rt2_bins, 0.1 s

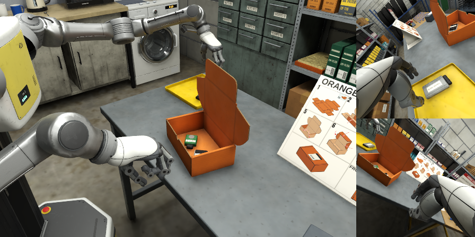R 505 -395 202, 19 6 -98, 93 31 20, 26, tips 15 30 134, 25 71 136, 7 72 135, -11 44 72. L 803 338 144, 0 0 -100, -57 82 0, 61, tips 12 -13 134, 26 -90 136, 7 -90 136, -11 -43 71. Base. Camera 523 -871 667, 8 83 -55, 99 -12 -3

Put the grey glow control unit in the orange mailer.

0 128 128 128 128 128 128 192 128 128 128 128 128 128 128 128 128 128 128 128 126 121 114 128 128 127 82 128 128 128 128 128 128 128 128 128 128 128 128 128 128 128
